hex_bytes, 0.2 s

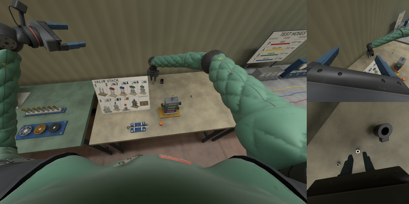R 1 748 792, 0 100 0, 93 0 -36, 30. L -358 212 505, 53 30 79, 72 34 -61, 110. Base. Head 1 55. Camera 809, 0 83 56, 100 0 0

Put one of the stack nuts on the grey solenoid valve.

8018008447FE7FD847BB3800800800800800800000800800800800800
